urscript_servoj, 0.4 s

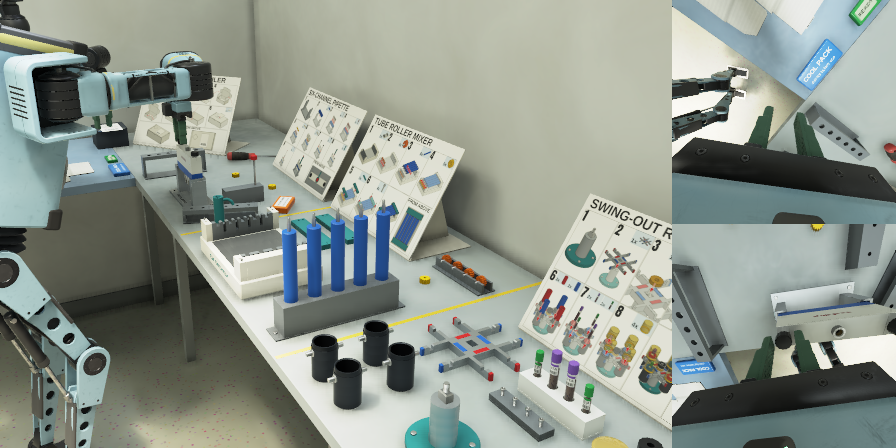R joints 107 11 -93 80 -90 87 -95, 511 -15 974, 0 0 -100, -27 -96 0, 29. L joints 95 57 -75 118 86 -98 -29, 418 267 993, -1 1 -100, 100 1 -1, 30. Torso joints 469. Base. Camera -666 -1689 1508, 69 61 -38, 66 -75 0
servoj([1.8758, 0.2006, -1.6278, 1.4025, -1.5782, 1.5134, -1.6610]) # right
rq_move(187) # right
servoj([1.6525, 0.9928, -1.3042, 2.0630, 1.4944, -1.7022, -0.5078]) # left
rq_move(185) # left
set_torso([0.469])
set_base([0.000, 0.000, 0.0000])

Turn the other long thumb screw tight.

servoj([1.8735, 0.2029, -1.6247, 1.4063, -1.5822, 1.5131, -2.1532]) # right
rq_move(254) # right
set_base([0.000, 0.000, -0.0001])
